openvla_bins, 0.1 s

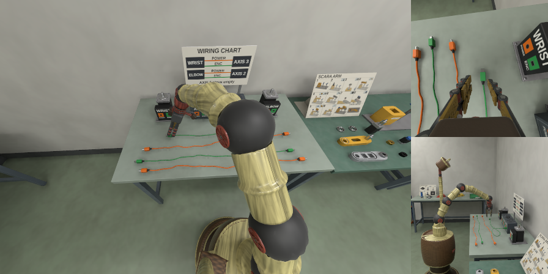R -198 -40 815, -38 55 74, 3 -79 61, 42. Camera 702, 0 -60 -80

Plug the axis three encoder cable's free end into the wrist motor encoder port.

127 130 134 128 128 128 81
